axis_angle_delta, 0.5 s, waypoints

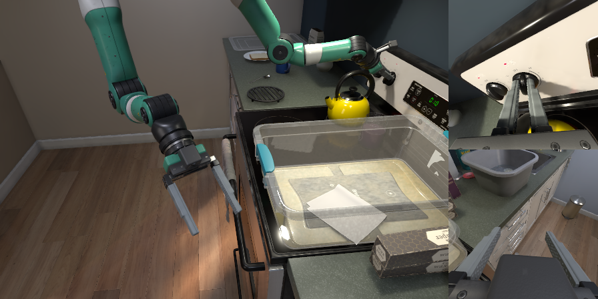R 535 -200 1112, 84 0 -54, 0 -100 0, 80. L 289 703 1104, 6 85 -53, 80 -36 -48, 13. Base. Camera 875 -386 1522, -70 44 -56, 54 84 -3

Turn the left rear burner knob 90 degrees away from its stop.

right position: 0.0 0.0 0.0
left position: 0.4 -0.4 -0.6; rotation: 0.35 0.88 -0.33 25.4; gripper: 0.0
base: 0.0 0.0 0.0
